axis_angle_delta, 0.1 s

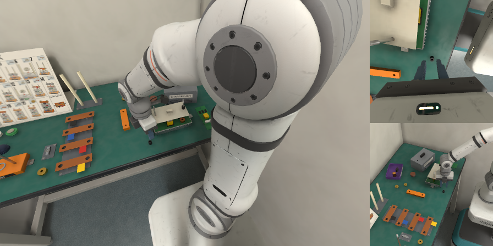R 377 141 67, 1 -1 -100, -96 -27 0, 27. Camera -4 125 554, 60 -22 -77, -34 -94 0

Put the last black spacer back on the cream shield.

position: -0.4 0.7 -2.3; rotation: 0.80 0.08 0.59 0.9
